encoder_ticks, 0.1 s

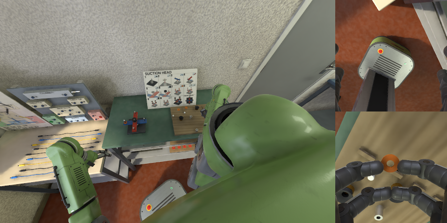R joints 57 -6 52 70 114 155 48, 308 -552 75, 0 -1 -100, 99 15 0, 14, tips 18 -15 131, 18 15 130, -18 6 130, -18 -6 130. L joints -1 -32 77 66 124 143 -116, 435 189 70, 0 0 -100, 48 -88 0, 126, tips 18 74 147, 18 -74 147, -18 -74 147, -18 74 147. Torso joints 749. Base. Head -35 52. Camera 94 -45 740, 51 -35 -79, -57 -82 0
2699,1980,2635,2847,3346,3808,2598,14,18,-15,131,18,15,130,-18,6,130,-18,-6,130,2034,1687,2920,2794,3455,3676,723,126,18,74,147,18,-74,147,-18,-74,147,-18,74,147,749,0,0,2048,1651,2636

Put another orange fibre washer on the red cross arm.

2621,1902,2696,2873,3308,3855,2579,0,18,-13,129,18,11,128,-18,4,129,-18,-4,129,2035,1686,2920,2794,3455,3676,723,126,18,74,147,18,-74,147,-18,-74,147,-18,74,147,749,0,0,2048,1651,2636
